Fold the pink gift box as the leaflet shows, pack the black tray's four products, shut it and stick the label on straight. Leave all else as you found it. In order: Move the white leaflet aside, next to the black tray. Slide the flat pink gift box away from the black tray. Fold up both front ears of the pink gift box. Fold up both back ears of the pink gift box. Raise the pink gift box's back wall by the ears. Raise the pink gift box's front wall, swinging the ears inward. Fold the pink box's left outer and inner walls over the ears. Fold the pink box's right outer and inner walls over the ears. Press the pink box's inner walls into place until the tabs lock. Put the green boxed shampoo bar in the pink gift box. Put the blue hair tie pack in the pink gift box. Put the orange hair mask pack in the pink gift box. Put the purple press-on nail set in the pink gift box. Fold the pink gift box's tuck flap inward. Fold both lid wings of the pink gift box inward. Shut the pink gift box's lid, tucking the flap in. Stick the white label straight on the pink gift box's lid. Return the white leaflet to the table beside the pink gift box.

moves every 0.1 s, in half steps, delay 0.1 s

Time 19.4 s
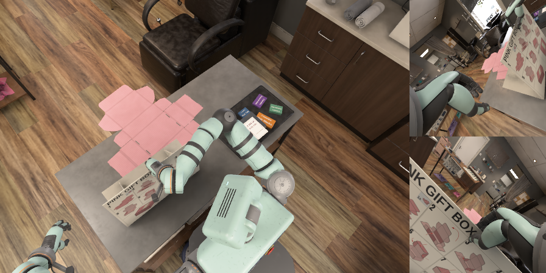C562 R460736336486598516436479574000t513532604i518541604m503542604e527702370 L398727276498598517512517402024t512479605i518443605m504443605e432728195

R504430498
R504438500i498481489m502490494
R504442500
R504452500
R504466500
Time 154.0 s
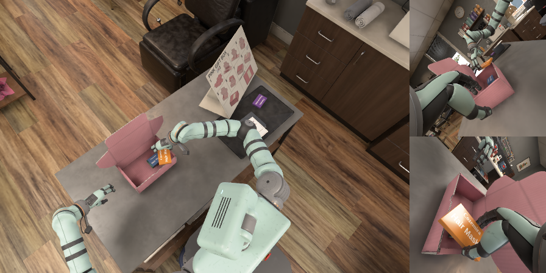C562 R463783377497598517402500481052t513507605i517572606m503572605e556753388 L410780323525591534446543427040t513487605i518435605m503435605e419765231

R427498469500462500500
R427498469500464500500
R427494469500464502500
R431494469500464502500 L504496498
R446496475500470502500
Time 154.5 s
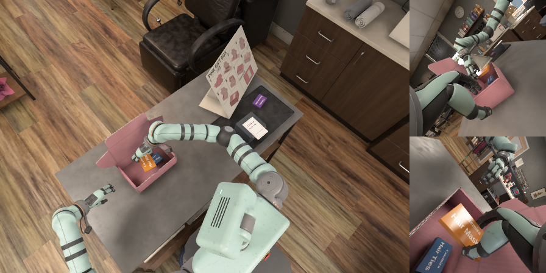C562 R442783369492599515415501447052t513507605i517572606m503572605e533753379 L409780323525590534446543427040t513487605i518435605m503435605e419766231

R465496485500480502500
R485496492
R500496498502498500500
hold
hold
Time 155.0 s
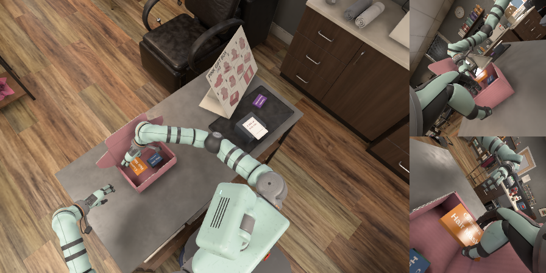C562 R430783364488599513428500431052t513507605i517572606m503572605e522751371 L410780323525590534446543427040t513487605i518435605m503435605e419766231

hold
hold
R504496500
R506496501
hold
hold
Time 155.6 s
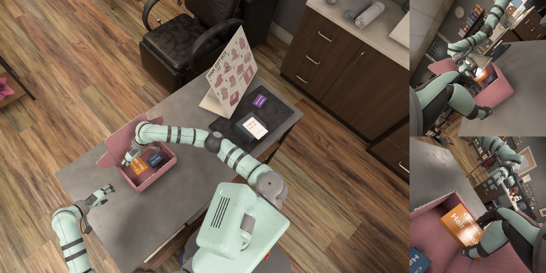C562 R430783364488598513428501431052t513507605i517572606m503572605e522751371 L410780323525590534446543427040t513487605i518435605m503435605e419766231

hold
R504542500
R502586500500500502500
R502600500
R504592498
R504564498500500500500
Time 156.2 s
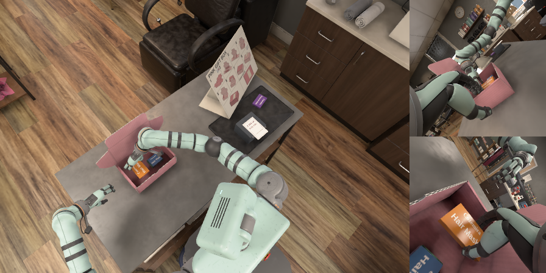C562 R430798364488598513428500431052t513507605i517572606m503572605e523759369 L410780323525590534446543427040t513487605i518435605m503435605e419766231

R504534498t500511500i500493500m500496500
R504512496t500504500i500497500m500499500
Rt500499500i500501500m500501500
Ri500502500
Rt501499500i500502500m500502500
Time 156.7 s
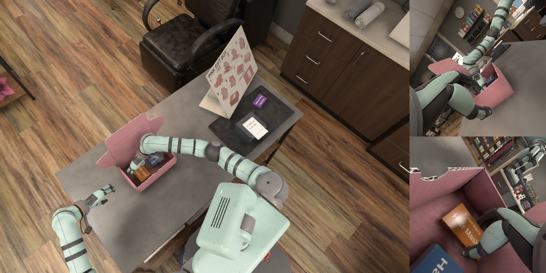C562 R430808364488598513428500431054t512506605i517572606m503573605e523763366 L410780322525590534446543427040t513487605i518435605m503435605e419766231

Rt501498500i500502500m500503500
R504496500t500494500i500505500m500506500
Rt500493500i500507500m500506500
Ri500505500
hold
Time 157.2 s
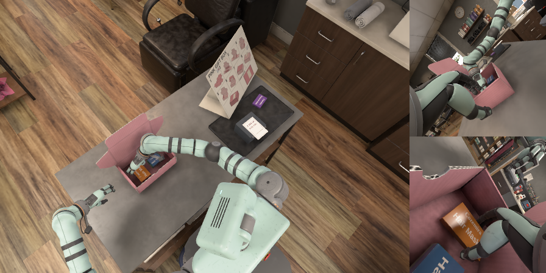C562 R430808364488598513428500431065t513500605i517578606m503579605e523763366 L410780323525590534446543427040t513487605i518435605m503435605e419766231

hold
hold
R504452500t500501500
R504406500
R506392499
R512396503500502500500t500502500i500498500m500498500
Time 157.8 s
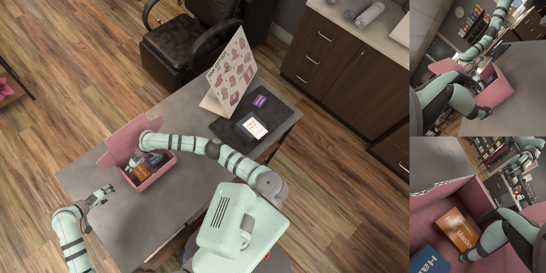C562 R430799364488598513428500431070t513498605i517580606m503580605e523759369 L410780323525590534446543427040t513487605i518435605m503435605e419766231

R538422522500508500500t500503500i500499500
R566452541498516500500t500508501i500496501m500497500
R583478554498520500500t500501500i501500500m500499500
R591492557500520500500t500499500
R593500557500522500500i500501499e592504543
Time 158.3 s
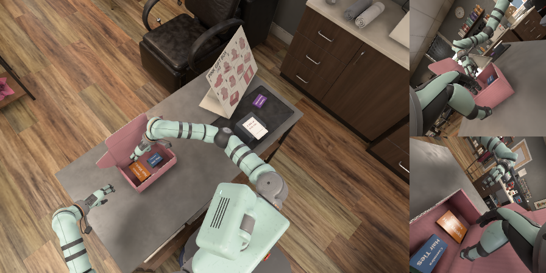C562 R440781370489598514422500437063t513503605i517578606m503578605e535754380 L410780322525590534446543428040t513487605i518435605m503435605e419766231

R591500555498522500500
R591500555498522498500
R591502557498522498500
R591502557500522500500
R591500557500522500500
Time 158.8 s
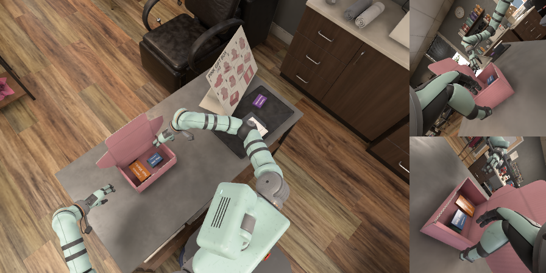C562 R465781386492598516411499455065t513501605i518579605m503578605e562754389 L410780323525590534446543427040t513487605i518435605m503435605e419766231

R591500557500520498500
R589498557500520498500
R587498555500522500500
R589500555498522500500
R589500555498522498500
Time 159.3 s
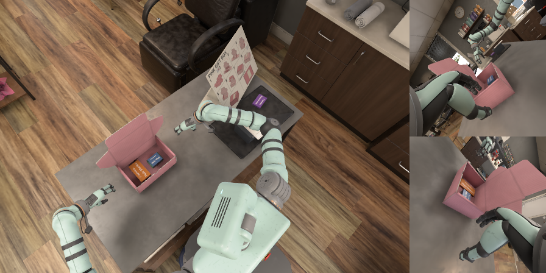C562 R489782402495598517403499474065t513501605i518579605m503578605e586751390 L410780323525590534446543427040t513487605i518435605m503435605e419766231

R589500555500522498500
R587498555500522500500
R589498555500522500500
R589498555500520498500
R587498555500520498500
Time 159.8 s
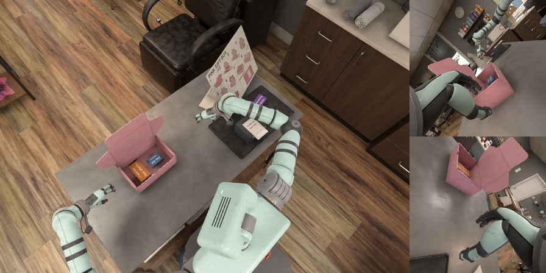C562 R516782419498599517400499497065t513501605i518579605m503578605e606743385 L410780323525590534446543427040t513487605i518435605m503435605e419766231

R587500555500522498500
R589498555502522498500e534482479
R589498555502522500500e528482483
R587498553500522500500e524480484
R587498553500522500500
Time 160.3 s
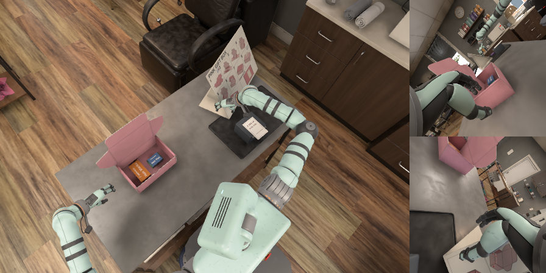C562 R541782435502599517402499517065t513501605i518579605m503578605e618736378 L410780323525590534446543427040t513487605i518435605m503435605e419766231

R587498555500522498500
R589498555500522498500
R589498553502522498500
R587498553502522498500
R587498553500522498500
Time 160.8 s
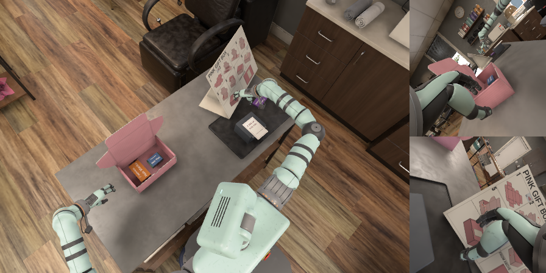C562 R565783451506599516407500538065t513501605i518579605m503578605e622733375 L410780323525591534446543427040t513487605i518435605m503435605e419766231

R587500553500522500500
R585508553500522500500
R570534543500518498500
R551558531502512498500
R526564517502508498500
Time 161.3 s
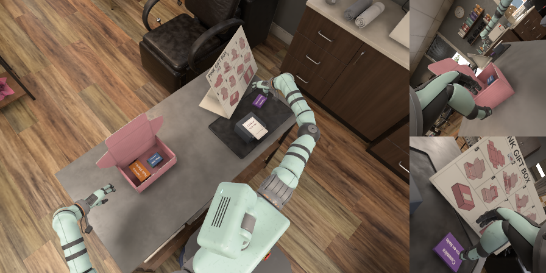C562 R587785465508599514416499554065t513501605i518579605m503578605e619740378 L410780323525591534446543427040t513487605i518435605m503435605e419766231

R506558503
R496536496
R496516496
hold
R500498496
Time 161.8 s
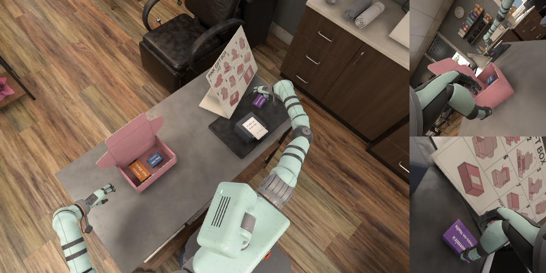C562 R592799468509599514418500558065t513501605i518579605m503578605e616748379 L410780323525591534446542427040t513487605i518435605m503435605e419766231

hold
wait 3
R498496496
R497494494
hold
hold
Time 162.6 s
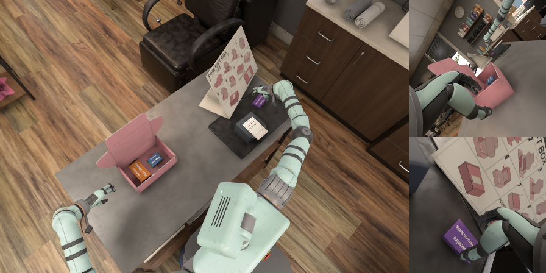C562 R592800468510599514418500558065t513501605i518579605m503578605e617748378 L410780323525591534446542427040t513487605i518435605m503435605e419766231

hold
R504520498
R510542501
R508538501
R502522498
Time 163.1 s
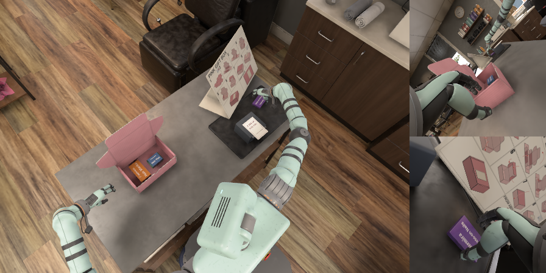C562 R592804468510599514418500558065t513501605i518579605m503578605e615751379 L410780323525591534446542427040t513487605i518435605m503435605e419766231

R500508496
R500498496500498498500
hold
R498496496500500500500t500502500i500497500m500497500
Rt500504500i500494500m500495500
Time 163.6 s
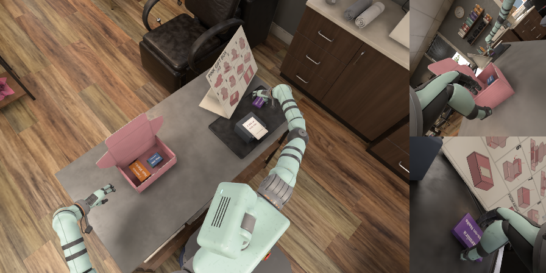C562 R593808468510598514418500557065t513501605i518579605m503578605e614753379 L410780323525591534446542427040t513487605i518435605m503435605e419766231

R500496498
Rt500504500i500494500m500495500
Rt500504500i500495500m500495500
Ri500494500m500495500
Rt500504500i500495500m500495500
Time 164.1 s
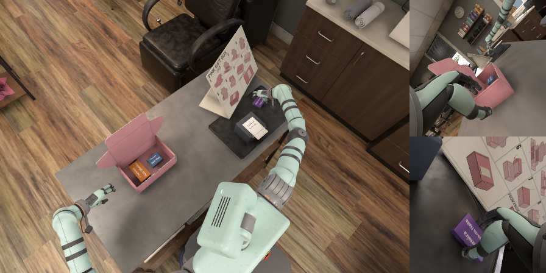C562 R593808468510599514418500557052t513506605i518570605m503571605e614754379 L410780323525591534446542427040t513487605i518435605m503435605e419766231

Ri500495500m500495500
Rt500499500i500501500m500498500
Rt500505500i500497500
Rt500511499i500494499m500498499
Rt500516499i500491499m500497499
Rm500496499
Rt501515499i500490499m500494499
hold
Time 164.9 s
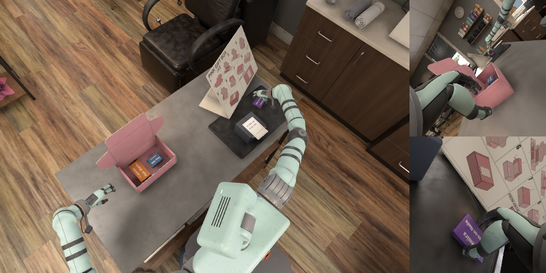C562 R593808468510599514418500557047t512508605i518567605m503568605e614754379 L410780323525591534446542427040t513487605i518435605m503435605e419766231

hold
R500450496e508468501
R500406496
R495392491
R483400484
R457428468500502500500
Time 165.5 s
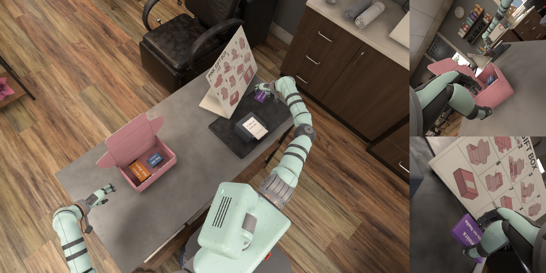C562 R592793468510598514418500557047t513507605i518567605m503568605e617744378 L410780323525591534446542427040t513487605i518435605m503435605e419766231

R429460451
R417484442500502500500
R414494437500504502500e507444489
R412496435
R412498437500502502500
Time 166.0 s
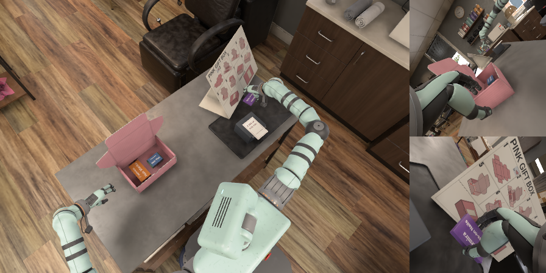C562 R571783454511598514420501560047t513507605i518567605m503568605e623728374 L410780323525591534446542427040t513487605i518435605m503435605e419766231

R414496439500502502500
R414496439500502502500
R414496439500504502500
R414496439
R414496439498502502500
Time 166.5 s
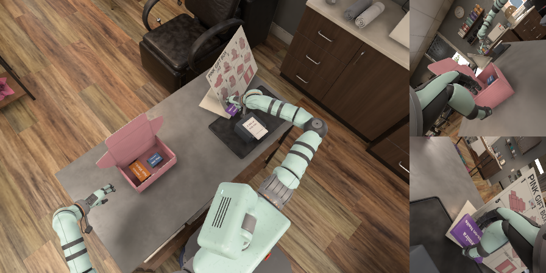C562 R547783438511598514422500562047t513507605i518567605m503568605e621725375 L410780323525591534446542427040t513487605i518435605m503435605e419766231

R416496439498502500500
R414496439500504500500
R414496439500504502500
R414498439
R416498439500502502500
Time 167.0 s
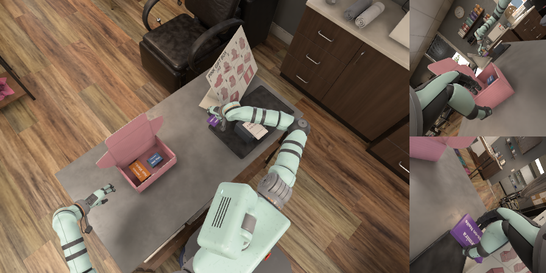C562 R523783421511598513423500564047t513507605i518567605m503568605e610739383 L410780323525591534446542427040t513487605i518435605m503435605e419766231

R416496439
R414496439500502500500
R415496441500504500500
R415496441
R416498439500502502500
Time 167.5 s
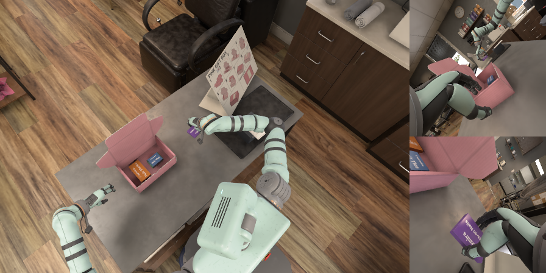C562 R499783405512598513425500566047t513507605i518567605m503568605e588749390 L410780323525591534446542427040t513487605i518435605m503435605e419766231

R416498439500504502500
R418496440
R418496440500502500500
R415496441500502500500
R415496441500502502500
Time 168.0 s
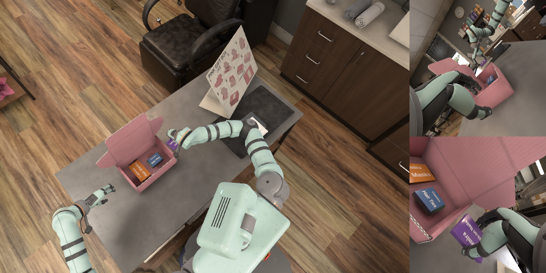C562 R474783389512598513427500568047t513507605i518567605m503568605e560752390 L410780323525591534446542427040t513487605i518435605m503435605e419766231

R418498440500504502500
R418498440
R417496442500502502500
R417496442500502502500
R417496442500502502500
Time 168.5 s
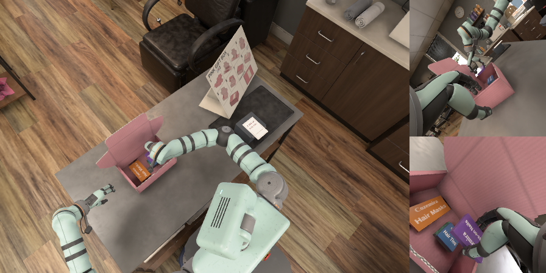C562 R450783373513598512429500571047t513507605i518567605m503568605e533752379 L410780323525590534446543427040t513487605i518435605m503435605e419766231

R421496444500502502500
R438498456500502502500
R459498470
R481496486
hold
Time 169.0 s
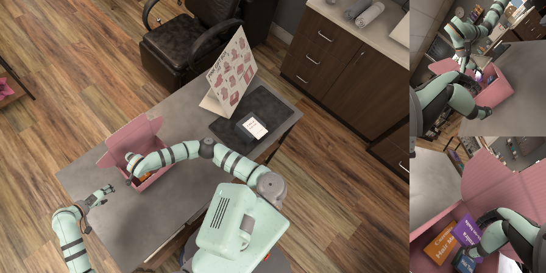C562 R432783360513598512431500572047t513507605i518567605m503568605e514748364 L409780322525590534446543427040t513487605i518435605m503435605e419766231

hold
hold
hold
Rt502515499i499490499
R504498500500502500500
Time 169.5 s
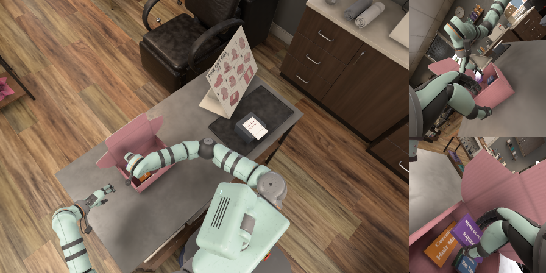C562 R432783360512599512430500572047t513507605i518567605m503568605e514748363 L410780323525590534446543427040t513487605i518435605m503435605e419766231

R506498503
hold
R506496501
hold
hold
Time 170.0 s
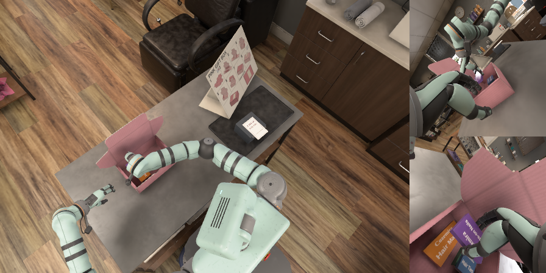C562 R433783361512598512431500572047t514507605i517567605m503567605e514748364 L410780323525590534446543427040t513487605i518435605m503435605e419766231

R502538500
R502578502
R504586502
R504578500t500515499
R504554498
